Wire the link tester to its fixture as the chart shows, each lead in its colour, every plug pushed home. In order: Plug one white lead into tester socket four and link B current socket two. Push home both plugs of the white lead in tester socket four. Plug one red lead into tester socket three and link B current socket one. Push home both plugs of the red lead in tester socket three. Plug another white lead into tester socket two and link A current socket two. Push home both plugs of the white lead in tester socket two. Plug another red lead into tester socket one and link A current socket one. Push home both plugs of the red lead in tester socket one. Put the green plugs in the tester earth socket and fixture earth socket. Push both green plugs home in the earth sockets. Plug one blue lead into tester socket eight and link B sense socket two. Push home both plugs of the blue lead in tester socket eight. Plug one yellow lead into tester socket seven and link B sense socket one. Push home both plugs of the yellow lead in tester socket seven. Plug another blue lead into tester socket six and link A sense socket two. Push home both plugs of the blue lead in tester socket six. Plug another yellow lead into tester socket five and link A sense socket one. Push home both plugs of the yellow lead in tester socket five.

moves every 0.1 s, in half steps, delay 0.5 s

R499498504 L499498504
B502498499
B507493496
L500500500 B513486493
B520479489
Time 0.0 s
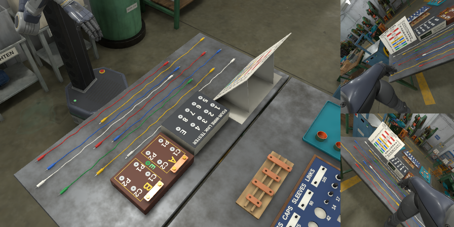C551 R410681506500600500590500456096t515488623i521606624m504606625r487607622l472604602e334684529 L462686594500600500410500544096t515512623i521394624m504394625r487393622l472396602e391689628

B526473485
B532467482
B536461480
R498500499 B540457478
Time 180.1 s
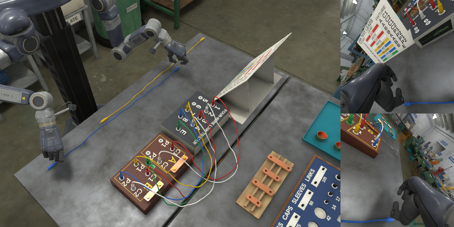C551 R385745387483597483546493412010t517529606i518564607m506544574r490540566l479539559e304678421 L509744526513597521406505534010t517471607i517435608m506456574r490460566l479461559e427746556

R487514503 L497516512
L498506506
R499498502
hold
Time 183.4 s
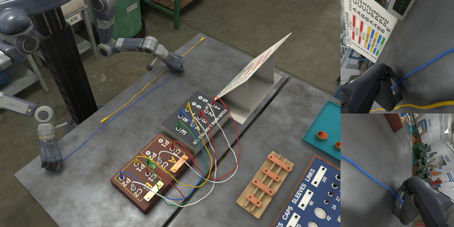C551 R373765387465590474558499418000t518536605i518558607m507544568r490540561l479540555e304684422 L508766536519590540409501542000t518464606i519442607m506456568r490460561l479460555e412746563

R516450510488498484500t502516490i504483489m500501498r499501498 L497450487486502484500t501483490i503517489m500499498
R523430514481498476500t501512493i503487492m500501498 L496432482479504478500t501488493i503513492m500499498r500499498l500499498
R533420517475496469500t501507496i502491495m500501498l500501499e465510532 L499422479471506469500t500492496i501509495m500499498
R539418517469494461500t501509495i502490494r500501499e467522539 L503420474466508464500r499499499l500499499
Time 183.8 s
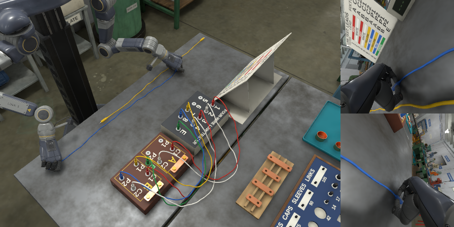C551 R373765387465590474558499418000t518536606i518558607m507544565r490541558l479540553e304684422 L507765536519590539409501542000t518464606i519442607m506456565r490459558l479460553e412746563

R541424517468492458500t501511494i503488493r500502499e468534543 L503424472465508462500r499498500
R541428515468492458500t501513492i503486491e474544545 L503428472465508462500t501490495i503511493m500500501
R544426508468492458500t501515491i501485490m500500501e483548541 L505426466464508463500t501488494i503513492
R548422500473494455500t503516491i498485489e494548531 L507422458462508465500t501486492i501514490
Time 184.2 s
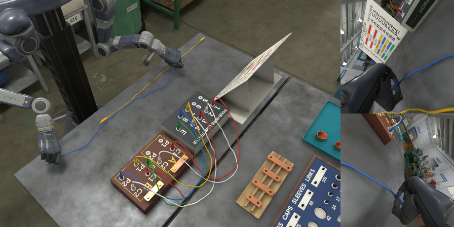C551 R379752389482591462558478421001t518536606i518558608m507545563r490542556l478542551e298684427 L508751531535590524412523542000t518464605i518443607m506455562r490458556l478459551e407745564

R549422486481496456500t504516491i502483488 L508422448460504473500t502489494i498512492
R548422474491498458500i503483487 L510424439459502485500t503487493i502514490
R548424461501500459500 L510426430460500494500
R548426453508502461500e533516470 L511428426460498502500t503492496i501510493m500500499r500500499
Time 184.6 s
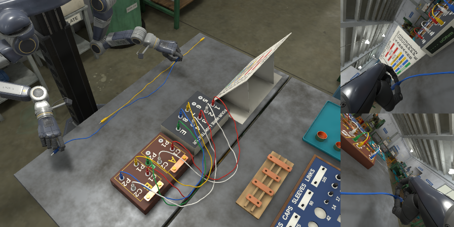C551 R391732391515578439547440435000t515537604i520557608m507545562r490543555l478542550e292693436 L510732521563578495428560535000t516463605i521443608m506455563r490457556l478458550e399743567

R546430446514504462500e541502457 L511430422460498510500t502493497i501509494
R543432441520504464500e542492453 L511432420460498516500t502490496i502511493
R542434437526504466500e545480450 L511434420461496521500t502488494i503512492
R543436433528504466500e545474450 L512436418462496525500t502486492i503514490m500500501
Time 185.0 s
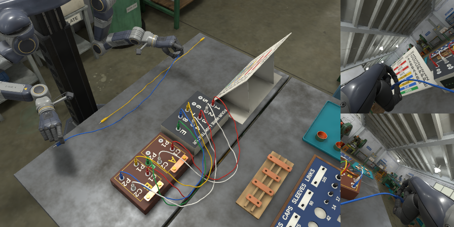C551 R401717385536567435528426439000t516537605i519557608m507545563r490543555l478542550e296701437 L512717508570567475435574518000t516463605i519443608m506455563r490457556l478458550e407745565

R545438431530504465500e550472451 L516440415462498527500t503484491i504516488
R548442430532504465500e556472453 L522444417462500527500t503482490i504517487
R554446430532504465500e564472455 L529446417463504529500
R559452427534506466500e572474457 L537452417463508531500
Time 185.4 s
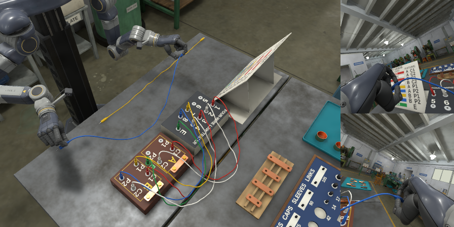C551 R413700370554564446504434425000t516537604i519557607m507545563r490543555l478542550e305699427 L515700487562564455426566491000t517464605i518443607m506455562r490457555l478458550e432745554

R565464426534506468500e583478460 L548464420465512532500t502483490
R573474428534504468500e585482467 L560474423466516532500
R578486432533504470500t505515492e592484473 L573484428468520533500
R583496437530504473500e599484479 L582496433471524530500
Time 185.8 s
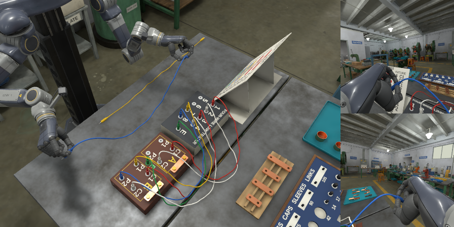C551 R423689356568560458489452413000t516537604i519557607m507545563r490543555l478542550e317692416 L519689469550562439415547477000t518464605i519443607m506455563r490457555l478458550e452735536

R589500445525504478500e606480485 L585500438475522524500
R595502455519504482500e612476493 L582502441480518520500
R597508476511504489500e612478501 L572508449489510511500
R596518503505504497500 L558516460495504505500
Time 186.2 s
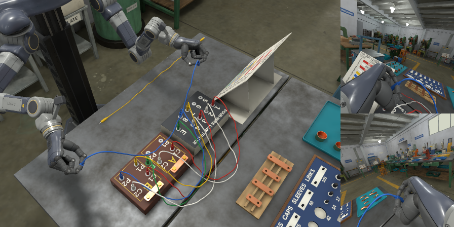C551 R440683340581552471478481404000t516537604i519557607m507545563r490543555l478542550e335688409 L531683450527554420404518479000t517463605i519443607m506455563r490457555l478458550e462723525

R587536532500506500500 L540530474
R577552552498510501500 L524544488
R566562563499510502500t503513494i503484488e560524522 L511554497
R560564568499510502500t502509497i502488491m500500499e553522525 L504556501t502485492i504516488
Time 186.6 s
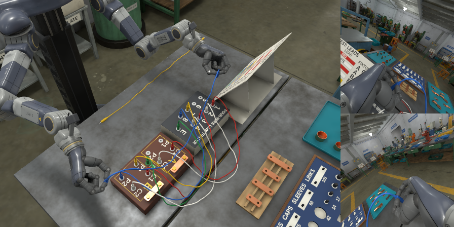C551 R464685331587544477474501403000t517537604i519557607m507545563r490543555l478542550e358683407 L549684434507545411400500492000t517463605i519443607m506455563r490457555l478458550e471710520

R554566570499510502500t502504499i501492494e553526527 L498554506t501489495i503513491m500500499
R548566575499510502500t502504499e550530530 L494556509t501494498i502509494
R538564581500510500500e542532530 L486554515502500499500
R529562586500510500500t501506498e535534530 L475552522
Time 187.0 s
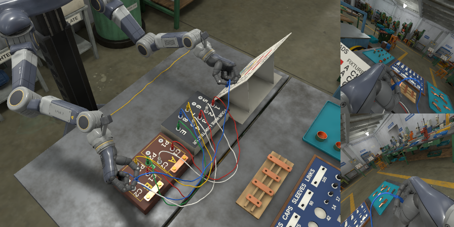C551 R479695340585544473469501405000t517537605i519557607m507545563r490543555l478542550e373686411 L554692431507544411400499492000t517463605i519443607m506455563r490457555l478458550e471709520

R513558590501512502500e526532528 L462550533
R497552595501512502500 L451546543
R478544596499510502500t500509496m500500501 L438540552502502501500t500492496i502509493m500500501
R463542593499510502500t500511495i502491494 L431538558t501490495i503511492
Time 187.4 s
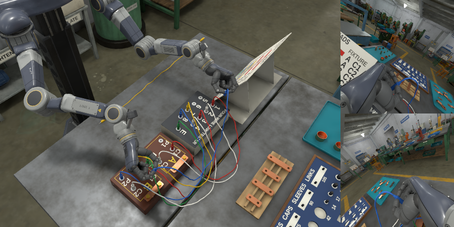C551 R490710356583545466462500407001t519535606i519557606m507545562r490543555l478542550e382693417 L553705432507545411400500492000t518464606i519443607m506455562r490457555l478458550e468716522

R456550586502508501500t501513493i503489493 L429548557t501488494i503513491
R457560575502508501500t501515492i503487491 L436562553502502501500t501486493i503514489
R467566553t501516491i503485490e485558533 L452570539t502485492i504516488
R479566534t501518490i504484489e488558538 L469568523t502483491i504518487
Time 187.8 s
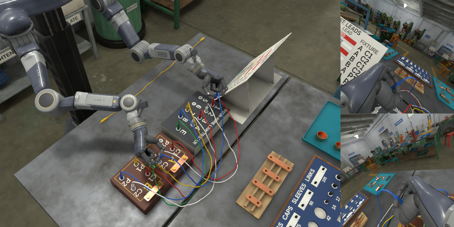C551 R488723378578546459454500411001t519535606i519557606m507545562r490543555l478542550e384701422 L541716442507546411400500492000t518464606i519443607m506455562r490457555l478458550e459729530

R487556517500502500500t501516491i503485490e492540529 L484554512t501485492i503516488
R494538509t500511495i502488493m500500499 L492540506t501489495i503513491m500500499
R497518503t499506497i501492495 L495520503t500494498i502509494
Rt499505498i501492495 L498504501
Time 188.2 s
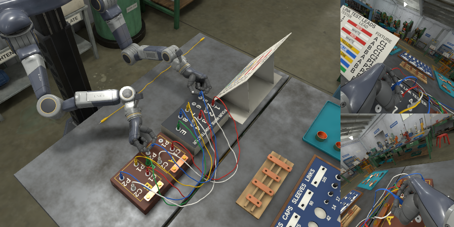C551 R481734392576547456450500414000t519536606i519557606m507545563r490543555l478542550e380713427 L529728452507547412400500493000t518464605i519443607m506455563r490457555l478458550e445740541

Rt500506497
hold
hold
hold
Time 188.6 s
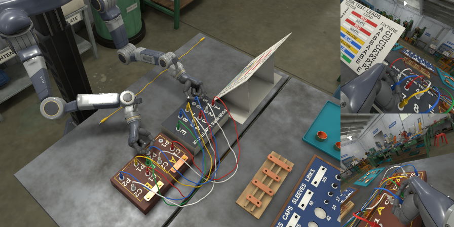C551 R480743394576547455449500414000t519536606i519557607m507545562r490543555l478542550e379719431 L527737453506547412400500493000t517464606i519443607m506455562r490457555l478458550e441742544

R498500499
hold
hold
R498498501
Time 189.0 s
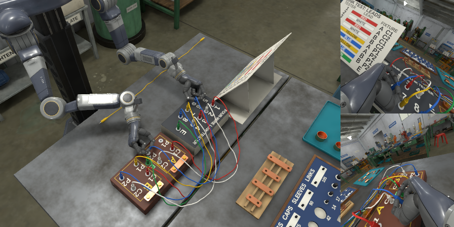C551 R480743394576547455449500414001t518535606i519557607m507545562r490543555l478542550e379719431 L527737453506547412400500493000t517464606i520443607m506455562r490457555l478458550e441742544

hold
hold
R501502498498498506500 L496502501501498502500
R503506497499496512500 L494504500503498505500
R505508497498496514500 L494504498503500503500
R505508497499496512500 L494504498503500503500
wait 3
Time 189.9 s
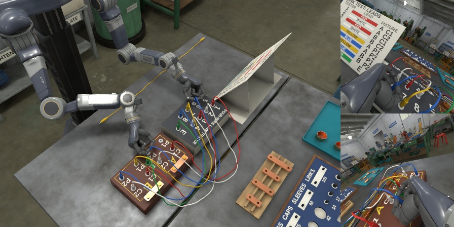C551 R480744393574550456450497413001t518535606i519557607m507545562r490543555l478542550e379719431 L527738453506548412400498492000t517464606i520443607m506455562r490457555l478458550e440742544

R497500503499500502500 L499498502
L499500504
R495502503 L499502504
R495502503
